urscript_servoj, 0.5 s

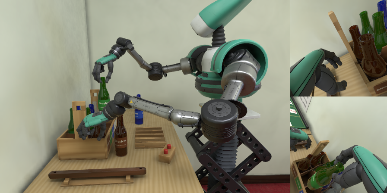R joints 78 22 -50 90 55 -80 19, 590 -3 1119, 12 7 -99, 82 56 14, 21, tips 15 29 124, 25 64 125, 6 64 125, -10 43 56, -22 42 50. L joints 49 49 -50 99 35 -52 50, 612 193 914, 21 -19 -96, -98 -1 -21, 42, tips 15 -18 124, 24 -75 125, 6 -75 126, -10 -40 66, -21 -39 60. Torso joints 276. Base. Camera 418 922 1238, -3 -98 -21, -100 4 -1
servoj([1.3651, 0.3824, -0.8714, 1.5648, 0.9539, -1.3885, 0.3296]) # right
rq_move(200) # right
set_thumb([0.015, 0.029, 0.124]) # right
set_index([0.025, 0.064, 0.125]) # right
set_middle([0.006, 0.064, 0.125]) # right
set_ring([-0.010, 0.043, 0.056]) # right
set_little([-0.022, 0.042, 0.050]) # right
servoj([0.8562, 0.8467, -0.8723, 1.7234, 0.6192, -0.9139, 0.8648]) # left
rq_move(143) # left
set_thumb([0.015, -0.018, 0.124]) # left
set_index([0.024, -0.075, 0.125]) # left
set_middle([0.006, -0.075, 0.126]) # left
set_ring([-0.010, -0.040, 0.066]) # left
set_little([-0.021, -0.039, 0.060]) # left
set_torso([0.276])
set_base([0.000, 0.000, 0.0000])

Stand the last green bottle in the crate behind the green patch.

servoj([1.3830, 0.3056, -0.9226, 1.4872, 0.9319, -1.3337, 0.3311]) # right
rq_move(240) # right
set_thumb([0.017, 0.052, 0.116]) # right
set_index([0.023, 0.053, 0.121]) # right
set_middle([0.006, 0.053, 0.120]) # right
set_ring([-0.010, 0.044, 0.055]) # right
servoj([0.8561, 0.8478, -0.8717, 1.7245, 0.6205, -0.9135, 0.8647]) # left
set_little([-0.022, -0.039, 0.059]) # left
set_base([0.000, 0.000, -0.0001])
